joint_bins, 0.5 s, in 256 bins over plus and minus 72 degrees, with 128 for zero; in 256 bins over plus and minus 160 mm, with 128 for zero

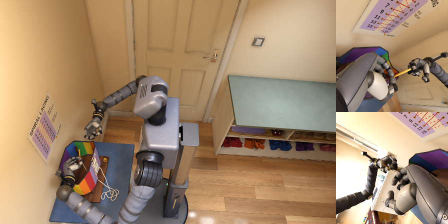R joints 24 54 -48 109 143 -43 7, 388 -67 402, -53 84 5, 82 53 -19, 6, tips 17 32 107, 18 62 108, 7 44 74, -10 41 66, -22 39 60. L joints 20 34 -25 104 97 -65 41, 444 49 381, -51 -84 -19, -83 43 34, 0, tips 18 -38 106, 19 -52 108, 7 -44 68, -10 -41 60, -21 -41 54. Torso joints 921. Base. Camera 46 649 1600, -4 -61 -79, -100 -3 7

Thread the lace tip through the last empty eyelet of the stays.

148 153 92 158 97 173 198 17 128 128 128 128 128 128 128 128 128 128 128 128 128 128 128 152 121 114 113 123 106 95 0 128 128 128 128 128 128 128 128 128 128 128 128 128 128 128 128 128 128 128
